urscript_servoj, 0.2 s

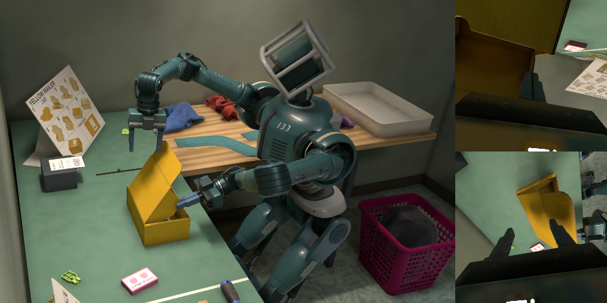R joints 118 17 -103 69 115 -90 -27, 539 -71 256, 8 5 -100, -97 22 -6, 72. L joints 104 24 -126 132 10 -95 126, 479 85 130, 97 -2 -26, 2 100 -3, 2. Torso joints 310. Base. Camera 962 1213 991, -43 -77 -48, -89 44 9
servoj([2.0619, 0.2938, -1.7989, 1.2032, 2.0097, -1.5792, -0.4732]) # right
rq_move(87) # right
servoj([1.8120, 0.4138, -2.2063, 2.2991, 0.1684, -1.6582, 2.2029]) # left
rq_move(251) # left
set_torso([0.310])
set_base([0.000, 0.000, 0.0000])

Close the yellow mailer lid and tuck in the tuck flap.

servoj([2.0375, 0.1799, -1.7789, 1.0812, 2.0204, -1.6596, -0.5901]) # right
servoj([1.8101, 0.4123, -2.2076, 2.2984, 0.1634, -1.6631, 2.2062]) # left
rq_move(255) # left
set_base([0.000, 0.000, 0.0003])
